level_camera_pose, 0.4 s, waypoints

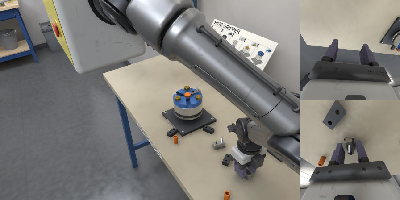R 236 670 514, 0 100 0, 91 0 41, 34. L -37 469 1132, 0 100 0, 41 0 -91, 60. Base. Camera 698, -7 58 82, 99 11 0
R559668379500600500591500541034 L491617533500600500541500409060 B500500500

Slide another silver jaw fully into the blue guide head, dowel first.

R559668378500600500591500541000
